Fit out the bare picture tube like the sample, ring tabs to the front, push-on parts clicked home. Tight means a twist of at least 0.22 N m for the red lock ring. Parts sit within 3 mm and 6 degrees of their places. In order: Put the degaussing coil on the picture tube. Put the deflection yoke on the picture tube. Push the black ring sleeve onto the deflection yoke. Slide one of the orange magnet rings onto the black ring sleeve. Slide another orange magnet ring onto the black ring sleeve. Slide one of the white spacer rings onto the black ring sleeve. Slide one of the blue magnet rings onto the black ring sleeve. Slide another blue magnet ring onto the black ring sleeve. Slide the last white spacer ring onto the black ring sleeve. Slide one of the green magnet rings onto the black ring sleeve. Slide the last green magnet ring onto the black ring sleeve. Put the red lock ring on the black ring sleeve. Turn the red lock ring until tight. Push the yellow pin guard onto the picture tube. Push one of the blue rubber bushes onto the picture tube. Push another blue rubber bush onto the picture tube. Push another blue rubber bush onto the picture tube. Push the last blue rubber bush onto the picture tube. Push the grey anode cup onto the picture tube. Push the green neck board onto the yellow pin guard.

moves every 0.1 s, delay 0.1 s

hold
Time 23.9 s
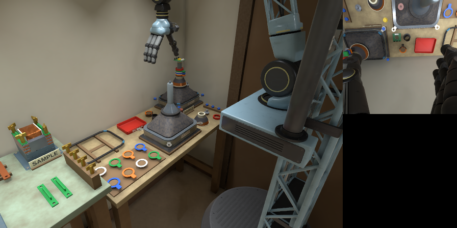C528 R491563531500600500426500433152t500408676i530590678m500590678r470590678e579445472

Rt500498499i500503499m500503499r500503499
Rt500490494i500510495m500510495r500510495
Rt500481487i500520488m500520488r500520488
Rt500476482i500523485m500523485r500523485
Rt500480484i500520486m500520486r500520486
hold
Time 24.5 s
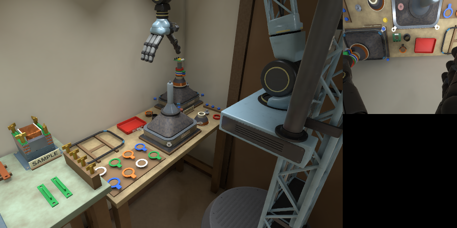C528 R491563530500600500426500433152t500390664i530610666m500610666r470610666e579445472

hold
hold
R499500499500499500500i500500499m500500499r500500499
R494500495500495500500
R487503489500491500500
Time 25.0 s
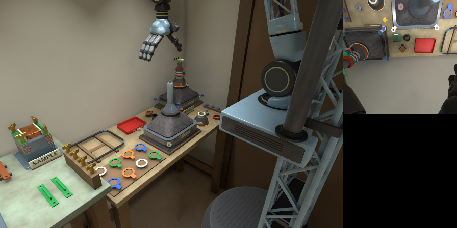C528 R490563530500600500428500430152t500380656i530617661m500617661r470617661e578445473

R480514484500487500500i500501499m500501499r500501499
R476525480500483500500i500502499m500502499r500502499
R474531478500481500500
R473532477499481501500
R473532478499481501500
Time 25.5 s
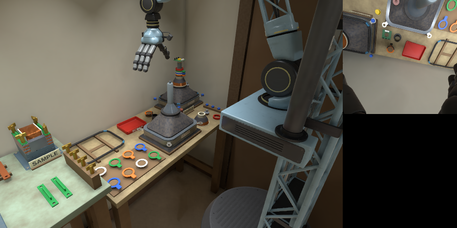C528 R478574520500600500450500414152t500380656i530618660m500618660r470618660e571448477

R474532479499481501500
R473532478500481501500
R473532478500482501500
R473533478499482501500
R473533478499481501500
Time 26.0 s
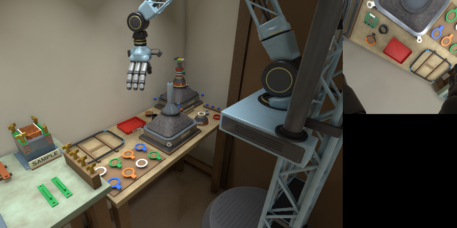C528 R463591509500600499483499401152t500380656i530618660m500618660r470618660e557456485

R474533478499481500500
R473533478499482500500
R472534478499482501500
R473535479500481501500
R474534478500481501500
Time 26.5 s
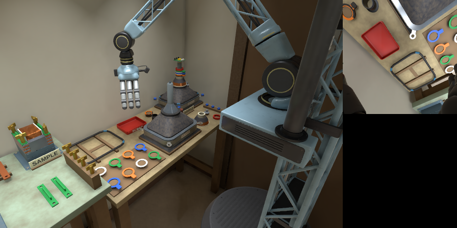C528 R448610497501600497519497402152t500380656i530618660m500618660r470618660e541469492

R473534478499481501500
R472535479499481501500
R472536480500482500500
R471536480500482500500
R471536481500481501500
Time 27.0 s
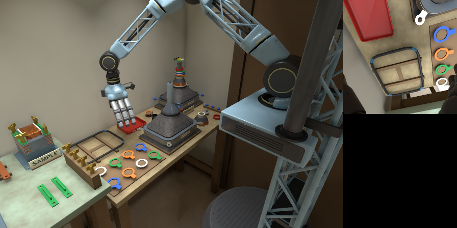C528 R431631485503600497555496417152t500380656i530618660m500618660r470618660e519491495

R471537484500482501500
R473536487500484501500
R481532492500490501500
R490526497500495501500
R497514499
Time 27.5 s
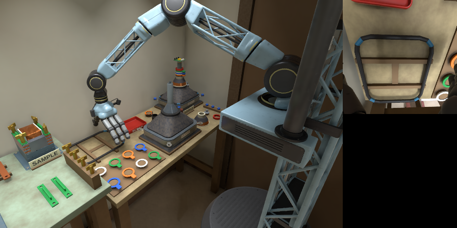C528 R419648479504600497573495432152t500380656i530618660m500618660r470618660e508507495

hold
hold
hold
R500509500
R499518500
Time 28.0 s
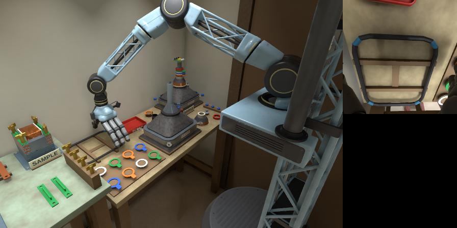C528 R419652479503600497574496433152t500380656i530618660m500618660r470618660e506511495

R499521499
R500517499
R500509500
hold
hold
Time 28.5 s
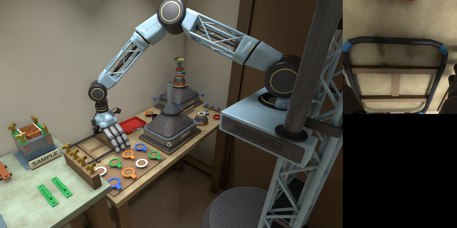C528 R419659479503600497574496433152t500380656i530618660m500618660r470618660e504515495

hold
Rt500503503i500496502m500496502r500496502
Rt500507506i500492504m500492504r500492504
R500500500t500510509i500489507m500489507r500489507
Rt500512510i500489508m500489508r500489508
Rt500498499i500488509m500488509r500488509
Rt500503502i500500499m500500499r500500499
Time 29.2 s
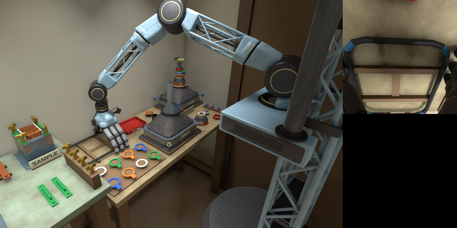C528 R418659479503600498574497433152t500388663i530606668m500607668r470607667e504515495

Rt500514508i500496501m500496501r500495502
Rt500529514i500491502m500491503r500490503
Rt500535516i500486506m500485507r500485507
Rt500531513m500484507r500484507
Rt500531513i500487506m500481508r500482508
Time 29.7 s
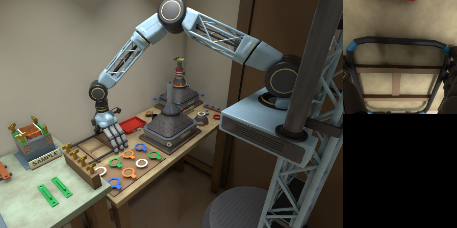C528 R418659479502600498574497432152t500392665i530601670m500606667r470606667e504515494

R501501500
R501499500
R501498500t500530512
R501493500
R500486500
R501475500
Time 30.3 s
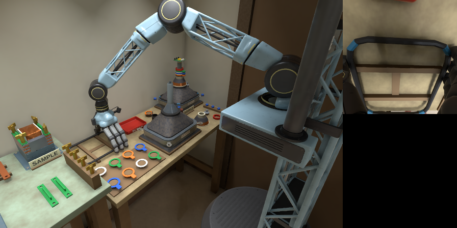C528 R419658479503600498574497433152t500393666i530601670m500606667r470606668e504514494

R504464501
R510455503t500528512i500486506m500480509
R516450505
R521449508
R525450509
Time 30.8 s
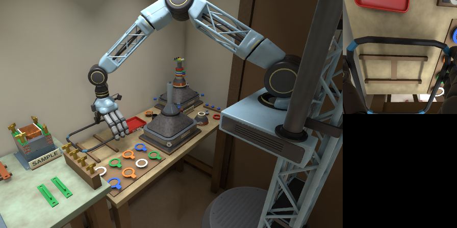C528 R424635480503600498574497433152t500393666i530601670m500606667r470606668e516495496

R528452510
R530453510
R532454511499499499500
R533455511t500527512i500485507
R533457511
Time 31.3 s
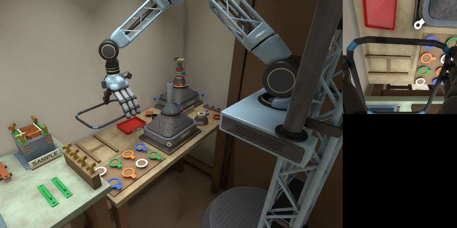C528 R438612485502600498574497433152t500393666i530601670m500606667r470605668e532479497

R535458511
R536459512
R538460513
R540462513
R543466514
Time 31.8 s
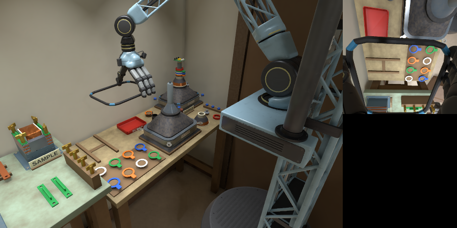C528 R457589491502600498575497434152t500392665i530600671m500605668r470604668e555461493

R546474516
R549483517e541478479
R550496518t500527512m500480509
R549509517
R546522517499499499500
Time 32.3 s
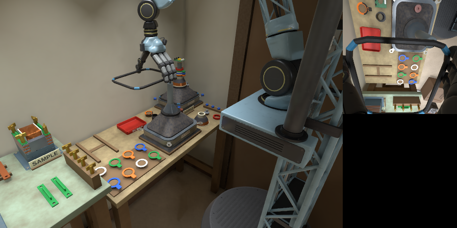C528 R482578498502600498575497434152t500392665i530600671m500605668r470604668e577448483

R542531516
R538537514
R534541512
R529545509
R524548507
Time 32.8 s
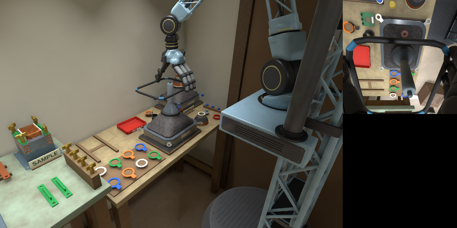C528 R506598507503600497575495435152t500392665i530600671m500605668r470604668e583449488

R517551503
R510552498
R504552495
R499550493501501500500
R497543494
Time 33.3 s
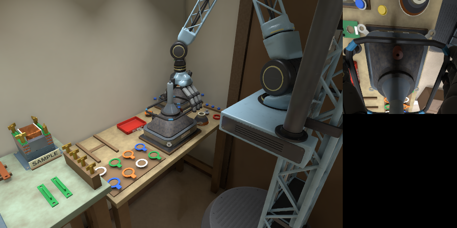C528 R513627507504600497575495434152t500392665i530600671m500605668r470604668e568461502

R497532496
R499522498500500501500t500526512r500483508
R500515499
R500509500
R500504500
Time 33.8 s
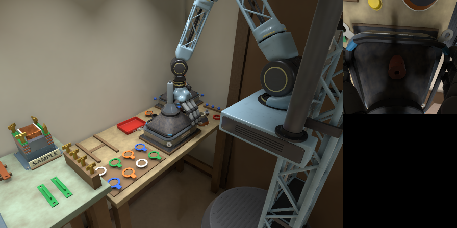C528 R512641505503600497575496434152t500391665i530600671m500604669r470604669e559467506

hold
hold
hold
R500500500t500513507i500494503m500491505r500492504
Rt500499500i500500501m500500501r500500501
Ri500501500m500500499r500501500
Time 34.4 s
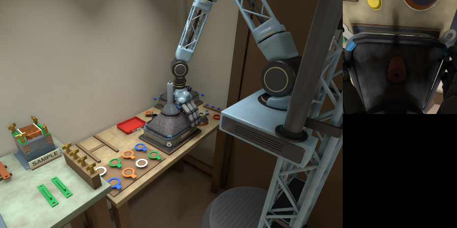C528 R512642505502600498575497434152t500390664i530600671m500604669r470604669e558467505

R500500501t500500499i500500499m500500499r500501499
Rt500501500i500501499m500501499
R500499500t500499499i500502498m500502498r500502498
R500495499t500496496i500505497m500505497r500504497
R500490499t500495496i500504497r500504497e505493494
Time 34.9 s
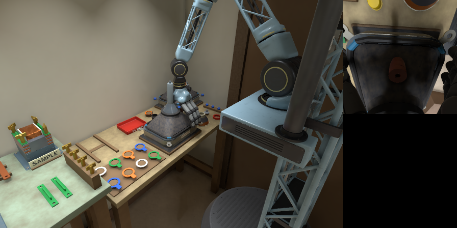C528 R512641505503600497575496434152t500388662i530601670m500606667r470606668e558467506

R500486500t500497497i500506496m500505497r500505497e508491493
R500486500t500499499i500508495m500505497r500505497e511492495
R501491501i500508495e508495498
Rm500503498r500503498e503499500
Rt500499500i500503498
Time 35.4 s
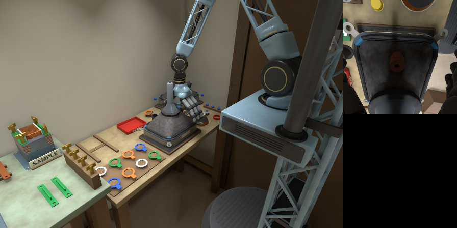C528 R512635505503600497575496434152t500385659i530612663m500613663r470612664e562463504

Ri500502499
hold
Rt500503503i500503499m500497502r500503499
Rt500511509i500506498m500490508r500506497
Rt500518514m500482513r500505498
Rt500520514i500507496m500480513r500507496
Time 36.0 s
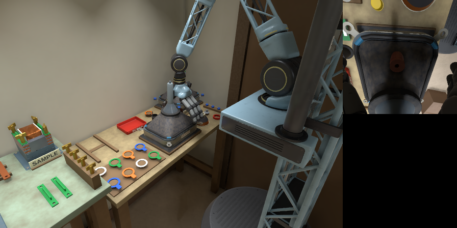C528 R512636505503600497575496434152t500387662i530616662m500611665r470616662e562464504

Rt500516510i500503499r500503499
Ri500502499
Ri500503498r500502499
Rr500503498
R500499500m500497501
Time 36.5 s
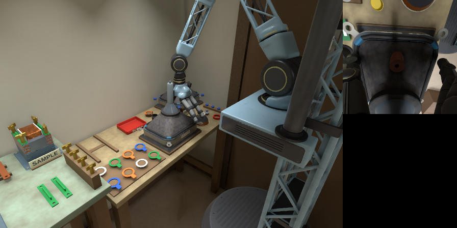C528 R512636505503600497575496434152t500406675i530624657m500591678r470624657e562463504

R501495500m500493500
R502491501m500490500
R505491503m500490500
R508492505m500490500
R511495507m500490500
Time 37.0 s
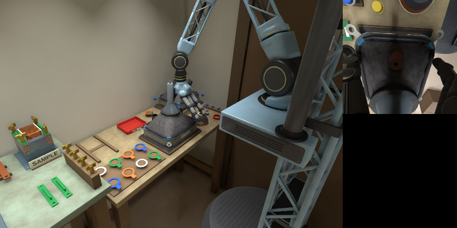C528 R514632506503600497575496434148t500407676i530625657m500578678r470625657e567461503

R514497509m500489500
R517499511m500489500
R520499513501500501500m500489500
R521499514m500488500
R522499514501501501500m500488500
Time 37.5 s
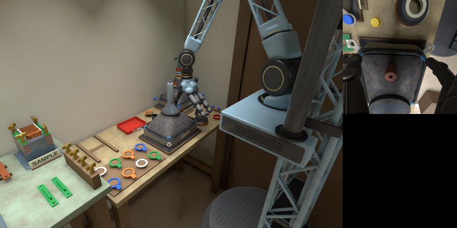C528 R523631512502600498575497434131t500407676i530625657m500562678r470625657e574459503

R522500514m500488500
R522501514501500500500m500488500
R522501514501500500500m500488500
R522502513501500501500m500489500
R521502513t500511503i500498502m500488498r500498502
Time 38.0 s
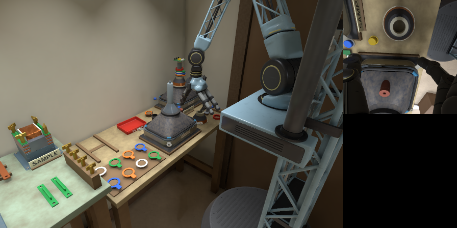C528 R534631519501600499574499433115t500407676i530625657m500546678r470625657e580458504

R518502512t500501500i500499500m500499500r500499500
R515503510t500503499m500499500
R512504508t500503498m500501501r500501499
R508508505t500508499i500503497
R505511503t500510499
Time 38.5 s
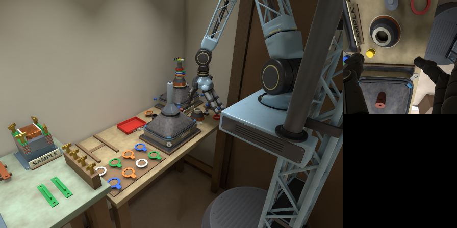C528 R543634525500600500575500433102t500415676i530619662m500540678r470621660e586459508

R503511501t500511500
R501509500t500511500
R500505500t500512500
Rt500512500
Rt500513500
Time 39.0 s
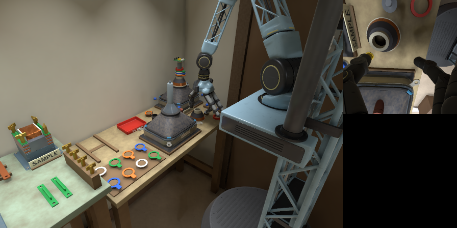C528 R544638525500600500574500433087t500429676i530620661m500540678r470623659e583461510

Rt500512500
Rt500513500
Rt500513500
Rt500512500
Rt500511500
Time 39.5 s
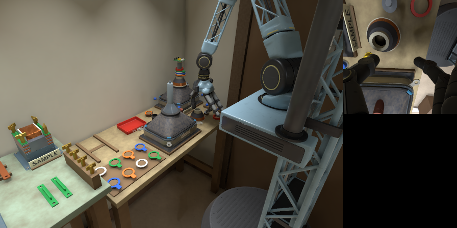C528 R544638525500600500574500433069t500447676i530620661m500540678r470623659e583461510

Rt500504499m500494499
R498497507t500516497i500502499m500474493r500499501
R495494517t500502500i500505496m500501500r500502498
R493493525t500503500
R492494529m500514503
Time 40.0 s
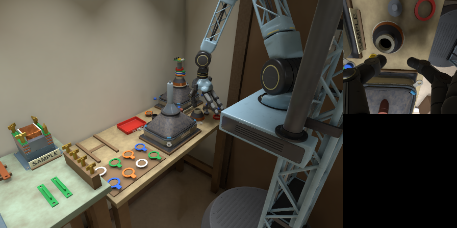C528 R543636530500600500574500433046t500459675i530623659m500529676r470623659e585461511

R493500524m500506501r500503497
R496508514
R498509506
Rm500501500
hold
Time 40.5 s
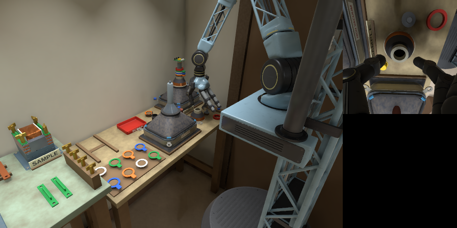C528 R540638539500600499574499433057t500458675i530625657m500539678r470622659e587465517

hold
R500509500
R501518500
R500520500
R500515500
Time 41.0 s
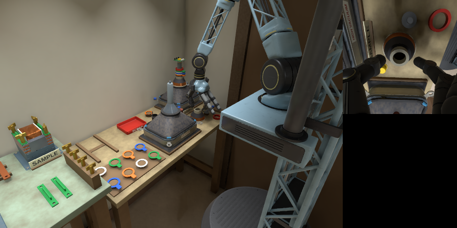C528 R540643539500600499574499433058t500458675i530625657m500539678r470622659e585467519

R500508499
hold
hold
hold
R500500501t500501500m500499500r500502498
R500499502t500505500m500495500
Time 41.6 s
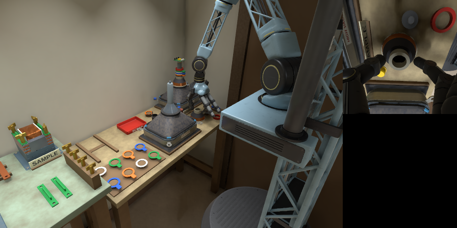C528 R540646538500600500574500433058t500458675i530625657m500539678r470622659e581470521

Rt500508500m500492500
Rt500511500m500489500r500503497
Rt500511500m500488500
Rt500501500m500499500
Rt500503499i500498502m500492497r500502498
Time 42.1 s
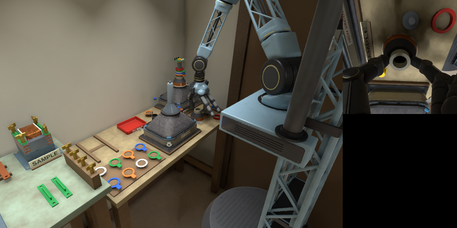C528 R540645539500600500574500433040t500467676i530625657m500531679r470621660e582470521

Rt500510496i500495504m500481493r500499501
R500499500t500518494i500493506m500471489r500495504
R500498500i500493506m500473490r500493505
R500496500t500519494i500492506m500472490r500492506
R500493500i500492506r500492506
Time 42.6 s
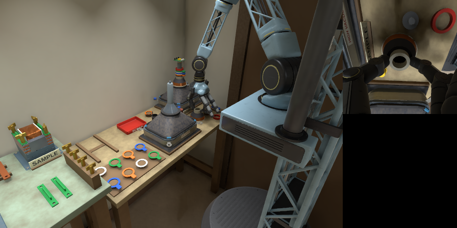C528 R540645539500600500574500433037t500468675i530617664m500529677r470613666e582470521

R500487500500501500500i500492506r500492505
R499480498500502500500i500492505r500494504e509487487
R496469494500504500500r500498501
R493460489500508500500i500497502r500496502
R490454484500512500500i500495502r500497502
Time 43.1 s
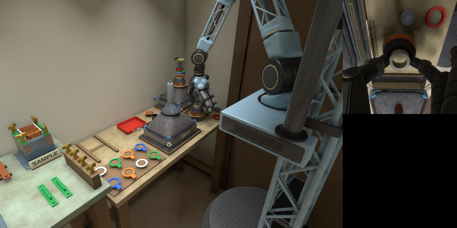C528 R539632537500600500570500428037t500468675i530606671m500529677r470606671e588461512

R487452481500515500500i500495503r500496502
R485451479500517500500i500497502r500497502
R485452477500518500500i500496502r500498501
R485453477499518500500i500498501r500498501
R484453477499518501500
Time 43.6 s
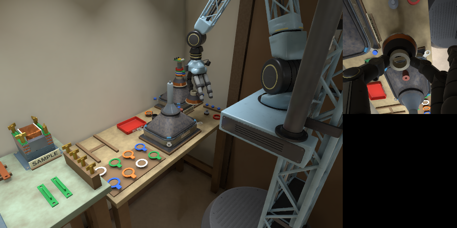C528 R532608526500600501547501412037t500468675i530600674m500529677r470601674e592449492

R484453477499519501500i500499500
R484454476499519500500
R483455477499518500500
R482456478500518500500i500497501r500499500
R482458477500519500500
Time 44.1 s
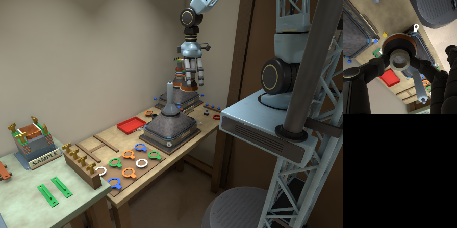C528 R522582512500600501510501401037t500468675i530598675m500529677r470600675e595439460

R481461477499519500500
R479464477499518500500i500498501r500497501
R476467477499518500500
R473473477500519500500
R471481478500518500500r500498501
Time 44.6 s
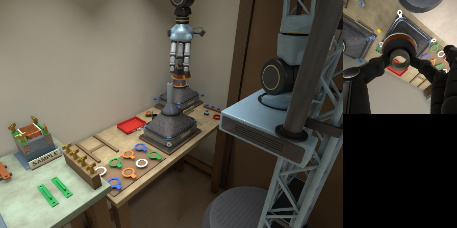C528 R510563500500600501475501403037t500468675i530595676m500529677r470596676e597438447

R471493480499515500500
R473504484499513500500
R482517491499508500500
R492525496500503500500
R499526499
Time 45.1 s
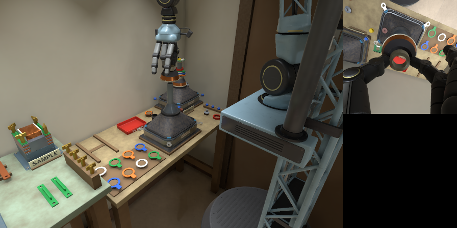C528 R498566493501600500457500410037t500468675i530595676m500529677r470595676e592439456

R500520500500500501500
R500511500
hold
hold
hold
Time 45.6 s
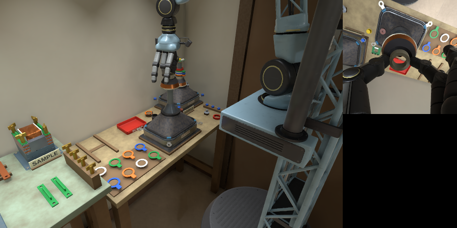C528 R498574493500600500456500410037t500468675i530595676m500529677r470595676e589440462

R501504499
R501511498
R501519499
R500525500
R500530500
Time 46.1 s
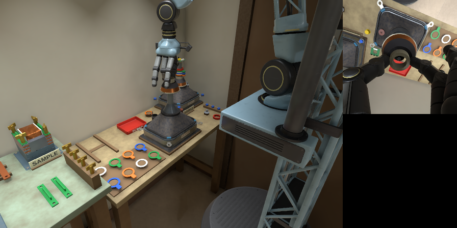C528 R498580492500600500456500410037t500468675i530595676m500529677r470595676e587441465

R500531500
R500532500
R500532500
R500530500
R501527499
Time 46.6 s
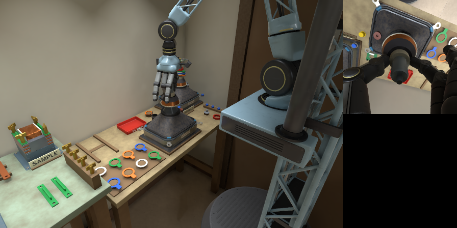C528 R498598492500600500456500410037t500468675i530595676m500529677r470595676e579446477

R501520500
R500513500
hold
hold
R501499500
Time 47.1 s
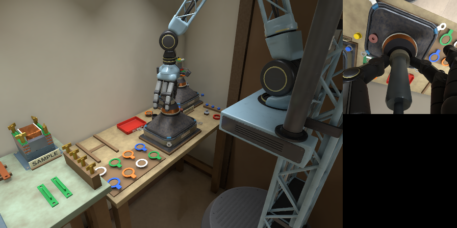C528 R498607492500600500456500410037t500468675i530595676m500529677r470595676e573449483

hold
R500500500t500514496m500479494
R500499500t500505499m500493498
Rt500499500m500501500
R500498500
Rt500499500
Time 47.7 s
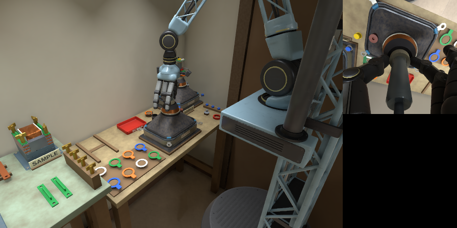C528 R498606492500600500456500410041t500467675i530595676m500531678r470595676e573449483

Rt500499500m500500499
R500499500t500497500m500502500
R500493500t500493500i500510495m500508500r500510495
R500488500t500492500i500518490m500509500r500517491
R501491500t500495500i500523486m500507500r500520488
Ri500517488m500503500r500516489
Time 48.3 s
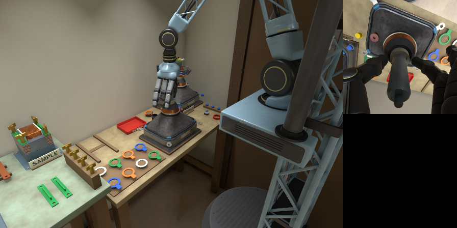C528 R498603492500600500456500410052t500461675i530603673m500537678r470603673e575448481

Ri500513490r500513490
R500500500r500510492
R499499500500501500500t500501500i500506495m500499500r500507494
R492498504500507500500t500504500m500496500
R484497510500514500500m500496501
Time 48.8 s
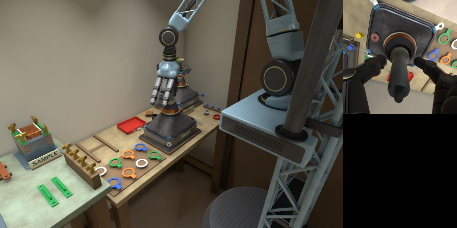C528 R498603492500600500456500410057t500459675i530623658m500539677r470623658e575448481

R477499516500521499500t500501500m500498500
R473502521499526498500t500507499i500496503m500489498r500496503
R473509525497529497500t500501500i500501500m500498500r500501500
R475516528495529496500t500507499i500497503m500490498r500497503
R479523530492529495500t500498501i500502498m500504501r500502498
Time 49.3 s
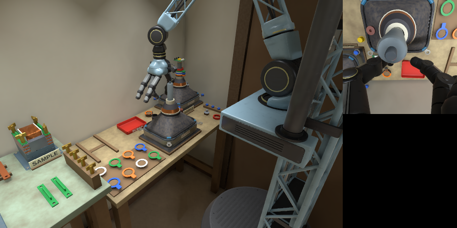C528 R487604502503600497424500435043t500465675i530622659m500531677r470622659e566453487

R482528531490528495500i500501499
R486534531489527496500e481537546
R490538531489526497500
R492540530489524499500
R494540528490523500500
